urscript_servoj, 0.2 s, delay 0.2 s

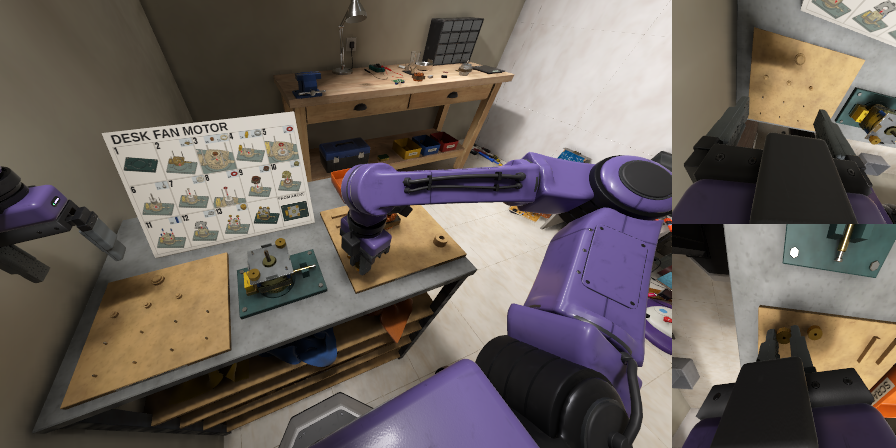R joints 132 61 63 131 -36 -103 -8, 367 -195 51, 0 0 -100, 97 26 0, 20. L joints 170 13 6 97 12 -89 34, 478 269 177, 0 0 -100, 0 -100 0, 94. Torso joints 610. Base. Head -23 46. Camera 125 -31 477, 64 -27 -72, -39 -92 0
servoj([2.3061, 1.0583, 1.0974, 2.2921, -0.6271, -1.8025, -0.1331]) # right
rq_move(200) # right
servoj([2.9593, 0.2241, 0.1099, 1.6893, 0.2059, -1.5463, 0.5919]) # left
rq_move(0) # left
set_torso([0.610])
set_base([0.000, 0.000, 0.0000])
set_head([-0.4009, 0.8014])

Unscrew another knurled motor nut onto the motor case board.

servoj([2.2422, 1.0702, 1.1021, 2.3106, -0.7038, -1.7701, -0.1057]) # right
rq_move(254) # right
servoj([2.9582, 0.2236, 0.1100, 1.6894, 0.2054, -1.5451, 0.5917]) # left
set_base([0.000, 0.000, -0.0001])
